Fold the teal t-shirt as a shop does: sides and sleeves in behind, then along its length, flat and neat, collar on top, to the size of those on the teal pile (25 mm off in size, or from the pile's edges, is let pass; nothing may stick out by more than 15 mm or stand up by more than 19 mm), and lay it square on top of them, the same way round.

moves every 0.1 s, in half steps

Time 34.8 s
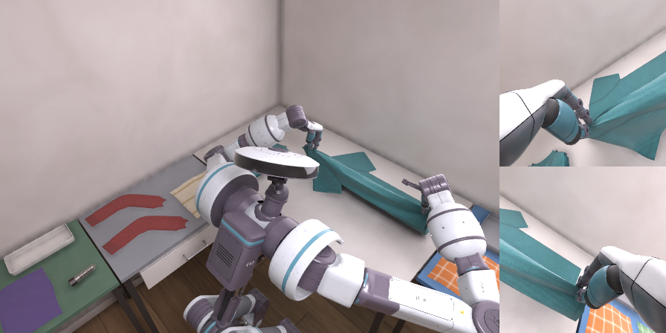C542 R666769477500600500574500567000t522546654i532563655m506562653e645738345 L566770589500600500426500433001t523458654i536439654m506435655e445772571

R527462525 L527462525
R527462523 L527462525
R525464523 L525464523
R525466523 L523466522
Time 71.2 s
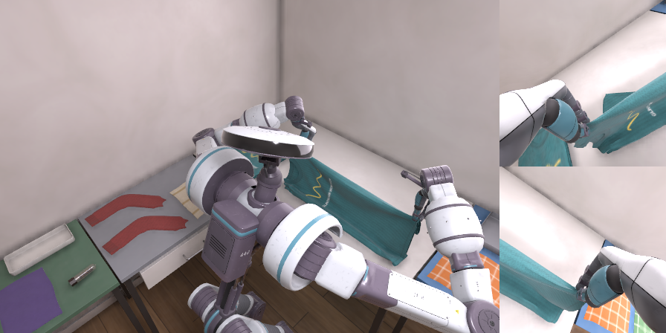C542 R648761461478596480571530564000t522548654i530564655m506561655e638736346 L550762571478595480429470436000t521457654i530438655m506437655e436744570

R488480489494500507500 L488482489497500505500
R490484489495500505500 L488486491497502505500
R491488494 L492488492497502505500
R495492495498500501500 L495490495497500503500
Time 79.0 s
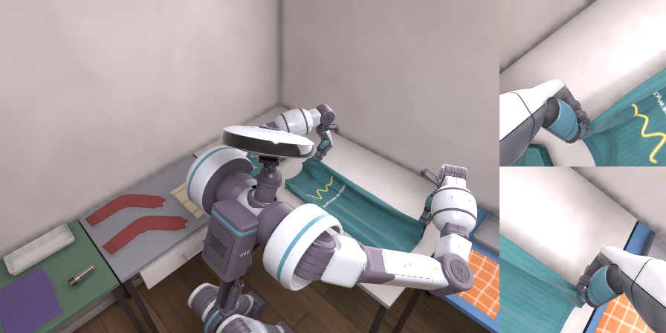C542 R673798484452576457557565551000t522548653i530564655m506561655e639746389 L575799594452576457443435449000t521457654i530438655m506437654e477745570

R519516515 L518516519
R517518515 L517518515
R517518515 L515520514
R517520515 L515520514
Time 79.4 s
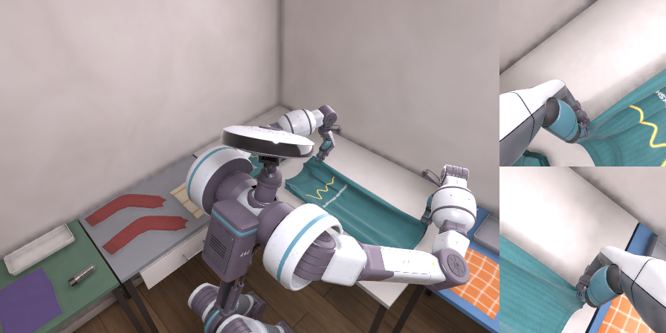C542 R677801487452576457557565551000t522548653i530564655m506561655e639746394 L578803597452576457443435449000t521457654i530438655m506437654e482746569

R515520514 L515520514
R516520512 L516520512
R516520512 L515522514
R513522514 L514522512
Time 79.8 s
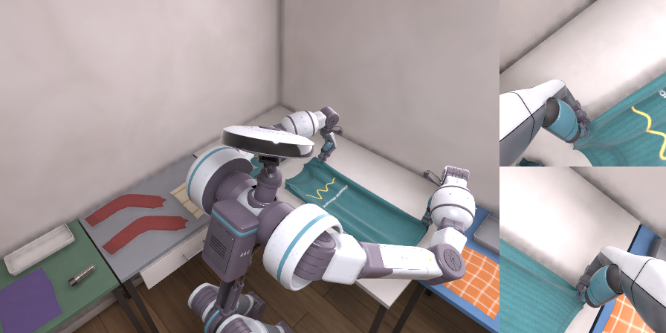C542 R680806490452576457557565551000t522548653i530564655m506561655e638747399 L582807600452576457443435449000t521457654i530438655m506437654e487746568

R512522511 L512520511
R510518509 L510518511
R508514508 L508514508
R505512505 L507512504
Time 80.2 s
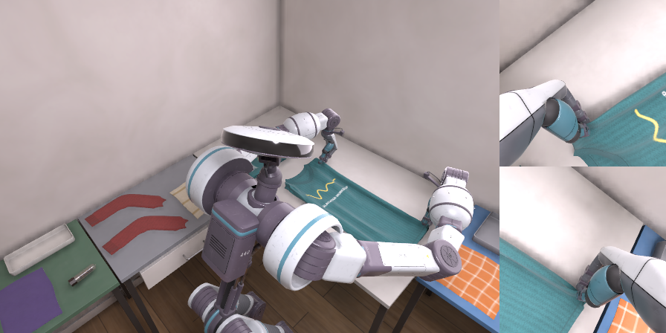C542 R682810492452576457557564551000t522548653i530564655m506561655e637747403 L584811602452576457443435449000t521457654i530438655m506437654e491747566

R505510503 L505510503
R504508501 L503508503
hold
hold
hold
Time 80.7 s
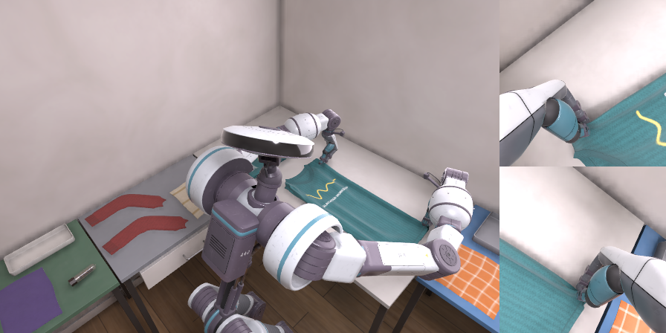C542 R683811492452577457557564551000t522548653i530564655m506561655e637748404 L584812602452576457443435449000t521457654i530438655m506437654e492747566

hold
hold
R500498500500500498500t502523491i499485494m500494496 L500498500500500498500t503471490i499515494m500506497
R500496500503500497500t501505496i500503499m499509499 L498496500503500497500t501489496i500497500m499492500
R500494500503500497500t500482500i500519501m499526501 L498494500503500497500t500514499i499476501m500477500
